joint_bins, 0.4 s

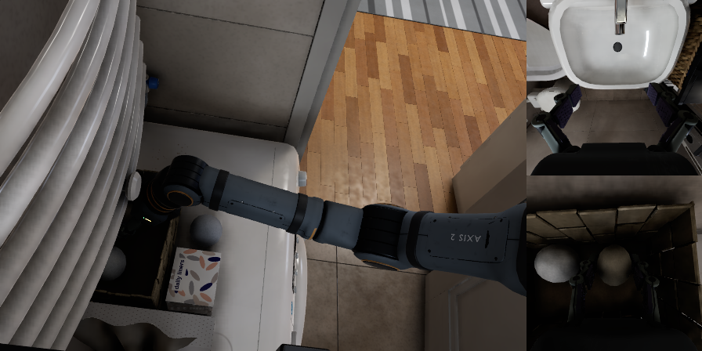R joints 23 22 69 21 -60 -2, 656 -392 897, 55 -6 -83, -10 -100 1, 54. L joints 39 57 59 43 -108 -27, 469 626 1075, 0 0 -100, 0 -100 0, 106. Torso joints 813. Camera 457 -30 1659, -7 -55 -83, -99 -8 14

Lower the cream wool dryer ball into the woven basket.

132 126 117 128 134 123 128 129 127 127 127 128 128 255 128
